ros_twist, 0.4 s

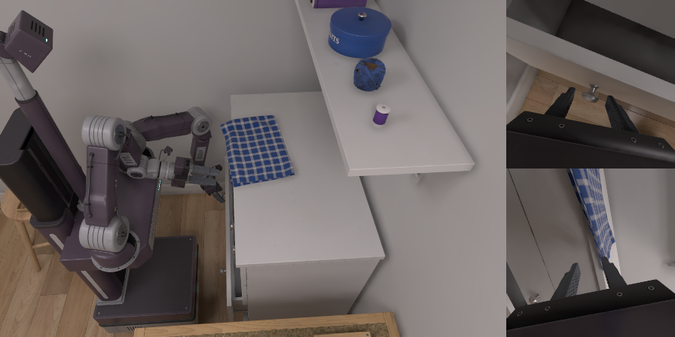R 364 67 857, 95 0 -31, 31 0 95, 44. L 354 329 392, 37 6 -93, 15 -99 0, 62. Camera 454 -729 1842, 4 64 -76, 100 -6 0

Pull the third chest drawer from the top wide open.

right_twist: {linear: {x: 0.000, y: 0.000, z: 0.000}, angular: {x: 0.00, y: 0.00, z: 0.00}}
right_gripper: {position: 0.044}
left_twist: {linear: {x: 0.003, y: -0.001, z: -0.012}, angular: {x: 0.01, y: -0.02, z: -0.06}}
left_gripper: {position: 0.062}
